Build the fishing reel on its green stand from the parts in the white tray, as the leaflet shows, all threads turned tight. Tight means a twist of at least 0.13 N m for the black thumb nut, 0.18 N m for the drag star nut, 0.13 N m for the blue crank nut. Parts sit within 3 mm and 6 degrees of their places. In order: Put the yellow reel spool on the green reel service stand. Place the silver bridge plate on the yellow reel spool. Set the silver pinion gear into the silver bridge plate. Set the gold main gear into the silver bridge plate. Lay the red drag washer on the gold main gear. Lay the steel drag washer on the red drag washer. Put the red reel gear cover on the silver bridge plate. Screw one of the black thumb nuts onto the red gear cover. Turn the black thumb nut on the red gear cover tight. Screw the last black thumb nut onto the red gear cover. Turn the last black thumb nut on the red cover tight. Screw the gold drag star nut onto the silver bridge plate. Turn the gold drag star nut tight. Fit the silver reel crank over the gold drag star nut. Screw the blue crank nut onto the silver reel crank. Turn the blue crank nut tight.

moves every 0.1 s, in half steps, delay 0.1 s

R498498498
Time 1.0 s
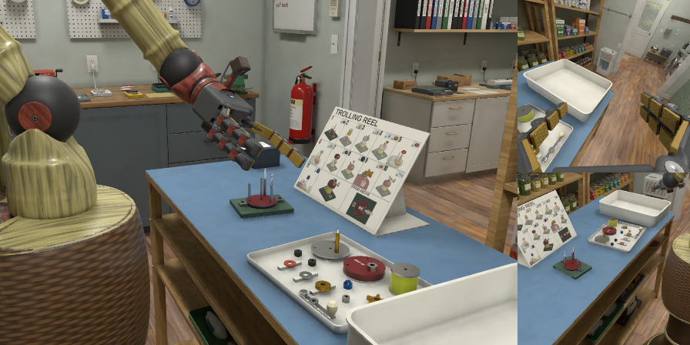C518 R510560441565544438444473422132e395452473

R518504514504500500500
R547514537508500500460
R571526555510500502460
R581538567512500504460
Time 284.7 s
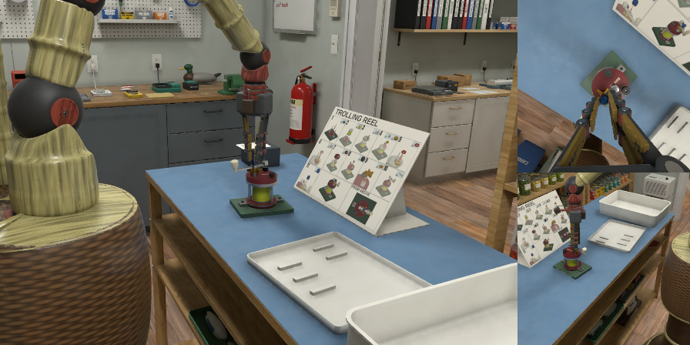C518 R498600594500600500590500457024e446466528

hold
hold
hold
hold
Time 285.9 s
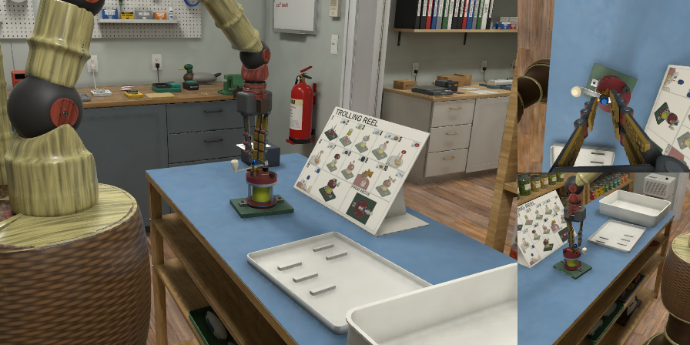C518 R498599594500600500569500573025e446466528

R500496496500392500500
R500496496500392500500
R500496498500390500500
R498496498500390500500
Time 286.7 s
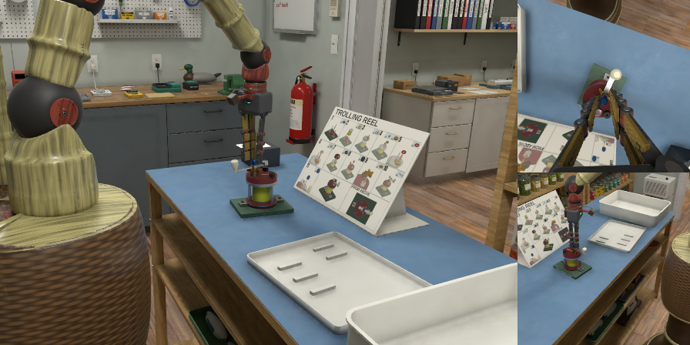C518 R498599594500600500422500563025e446466528

R500496496500390498500
R498496498500390500500
R498498498500390500500
R500498498500390500500
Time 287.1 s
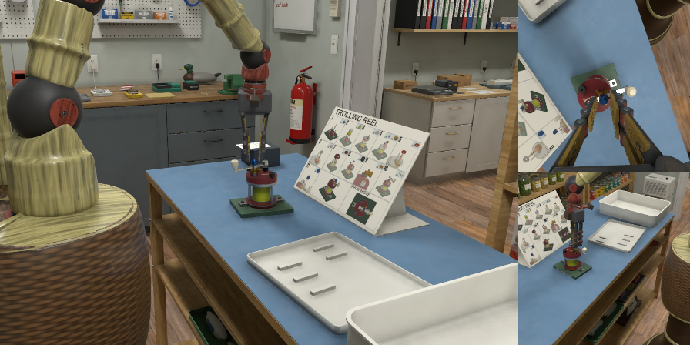C518 R498599594500600500401500486025e446465528

R500496498500392500500
R500496498500392500500
R498496496500390500500
R498496496500390498500
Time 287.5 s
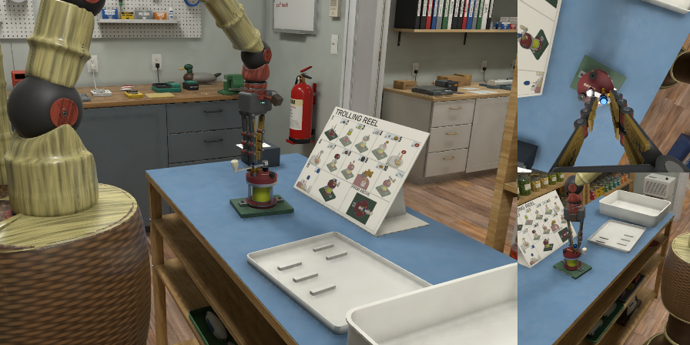C518 R498599594500600500443499418025e446466528

R498496498500390498500
R498496498500398500484
R500498498500434500500
R500500496500472500500
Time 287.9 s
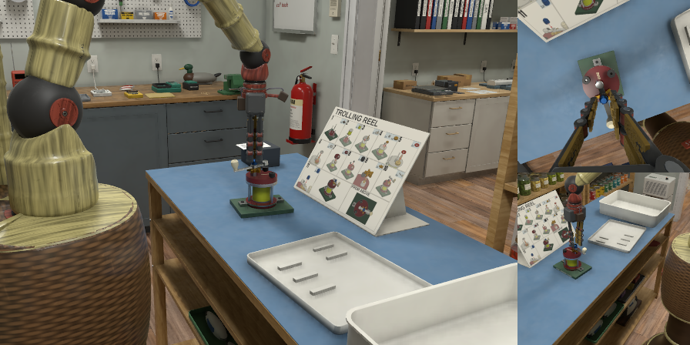C518 R498599594500600499515499401025e446466528

R500500496500492500500
hold
hold
hold
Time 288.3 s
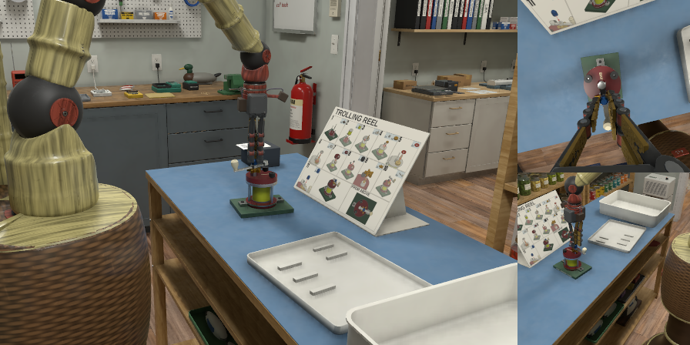C518 R498600594500600499522499402017e446466528

hold
hold
R498496496500546500500
R498498496502590500500
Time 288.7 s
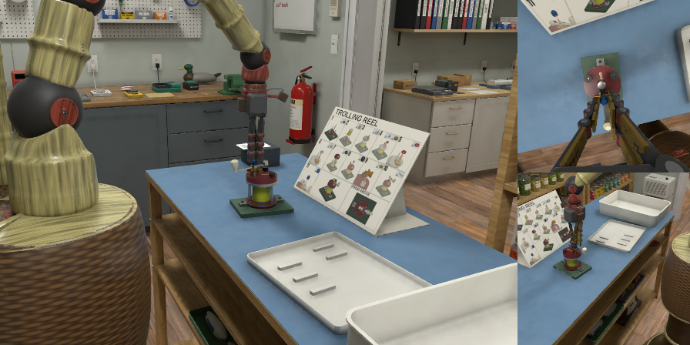C518 R498600594500600499518499402016e446466528

R500498496500608500500
R500498496500610502500
R500498496500610502500
R498498496500608500500
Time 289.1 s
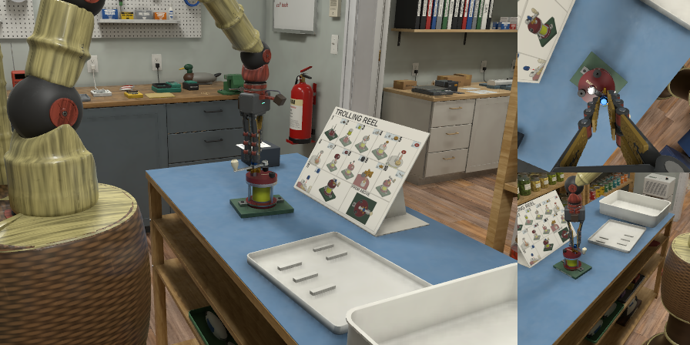C518 R499599594500600500441500419013e446466528

R498504496500608500500
R498504496500610502500
R498504496500610502500
R498504496500610500500
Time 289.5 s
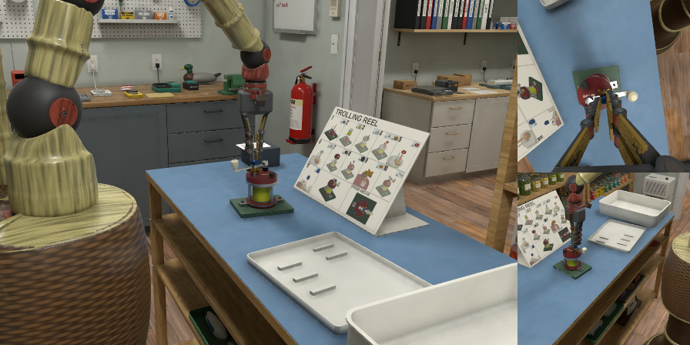C518 R499599594500600500401500488010e446466528

R498504496500610500500
R498504496500608502500
R498504496500608502500
R498504496500610500500
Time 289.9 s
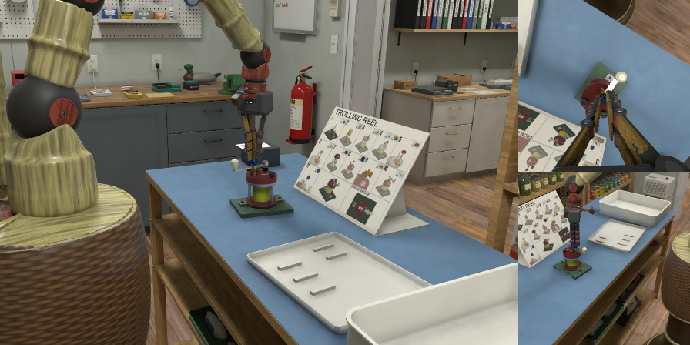C518 R499599594500600500423500564010e446466528

R498504496500610500500
R498504496502610500500
R498504496502610500500
R498504496500610500500
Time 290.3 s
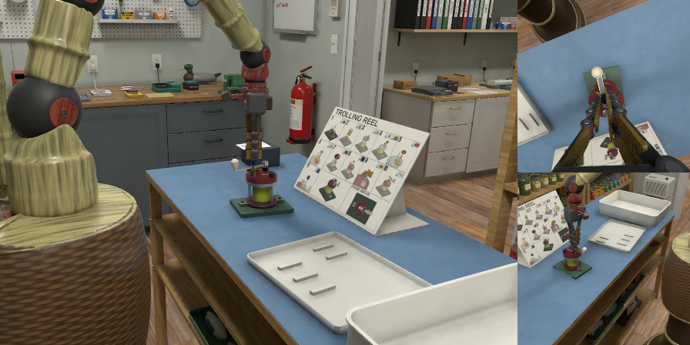C518 R498599594501600500495500600010e446466528

R498504496500608502500
R498504498500608500500
R498504498500610500500
R498504498502610500500
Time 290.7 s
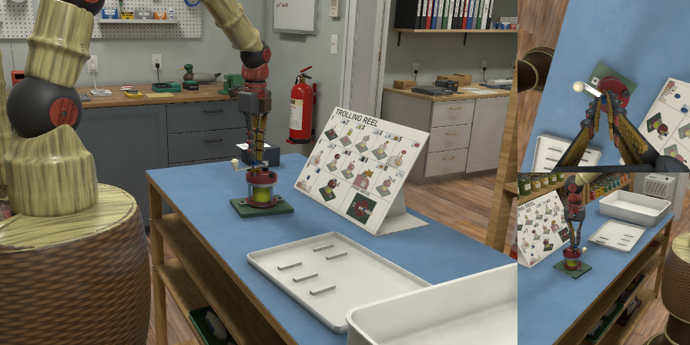C518 R498599594500600499570501572010e446466528

R498504496502610500500
R498504496500610500500
R498504496500610500500
R498504496500602500515
